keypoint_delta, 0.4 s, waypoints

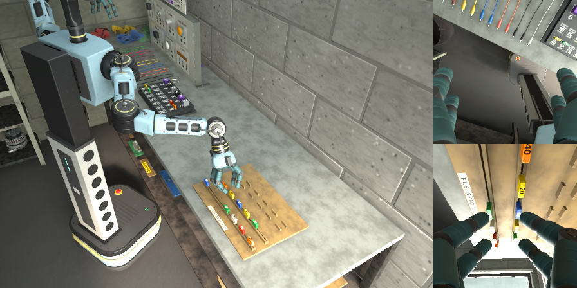R 53 874 847, 22 90 -38, 88 -1 48, 33, tips 18 -25 131, 19 25 131, -19 25 131, -19 -24 131. L -571 566 1775, 0 100 0, 82 0 -58, 112, tips 19 66 131, 19 -66 131, -19 -66 131, -19 66 131. Base. Camera 1828, 1 63 78, 100 -1 0

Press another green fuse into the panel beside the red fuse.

R503525446504499499496500495t500501500i500499500m500500500r500500500 L500500500501500500501500500 B500500500
